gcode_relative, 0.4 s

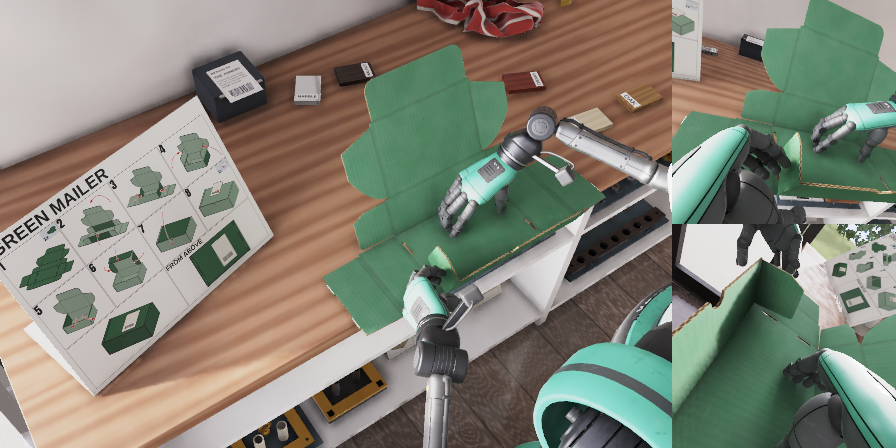R 469 -175 864, 3 1 -100, 27 96 2, 96, tips 14 -10 124, 21 101 126, 4 100 124, -13 102 121, -27 100 105. L 385 -4 906, 3 -83 -56, -100 -3 0, 44, tips 15 -17 124, 21 -76 125, 4 -76 125, -12 -77 122, -28 -79 109. Base. Camera 18 594 1924, 46 -42 -78, -68 -73 -1

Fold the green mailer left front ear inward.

T1 G91 G1 X0.0 Y0.0 Z0.0 A0.0 B0.0 C0.0 S92.8
T2 G91 G1 X6.3 Y-24.4 Z-0.7 A-1.3 B0.2 C1.2 S34.1
T2 M100 (thumb) 0.2 -4.5 -0.2
T2 M100 (index) 0.0 1.4 0.1
T2 M100 (middle) 0.0 4.4 -0.1
T2 M100 (ring) 0.0 4.4 0.0
T2 M100 (little) -0.1 3.2 0.0
